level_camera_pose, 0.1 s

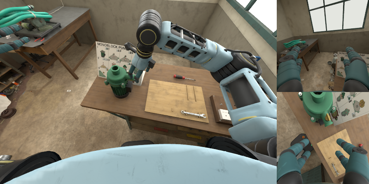R 7 340 328, -11 98 18, 60 -8 79, 69, tips 18 -43 131, 19 42 131, -19 42 131, -19 -43 131. L -456 147 320, -12 7 99, 98 14 11, 112, tips 19 66 131, 19 -66 131, -19 -66 131, -19 66 131. Base. Camera 675, 0 84 54, 100 0 0
R502585332489598518560492579069t500500500i500500500m500500500r500500500 L386537330488507599598514511112t500500500i500500500m500500500r500500500 B500500500

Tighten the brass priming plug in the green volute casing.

R508584321483595526561489579069i500501500
